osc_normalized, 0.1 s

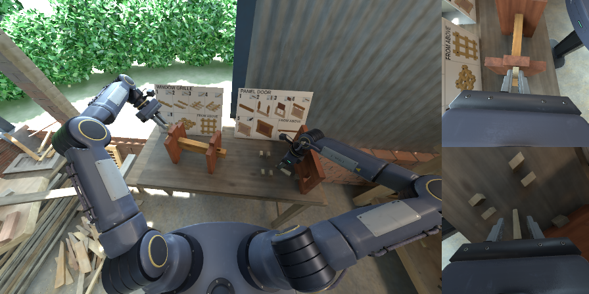R 450 -327 74, 13 15 -98, 76 -65 0, 49. L 582 255 227, -18 -55 -81, -95 32 0, 11. Base. Camera 49 -2 719, 62 -1 -78, -2 -100 0

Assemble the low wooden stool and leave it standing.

[0.006, 0.006, -0.034, 0.000, 0.000, 0.000, 0.11, 0.000, -0.001, -0.006, -0.007, 0.001, -0.007, 1.00, 0.000, 0.000, 0.000]
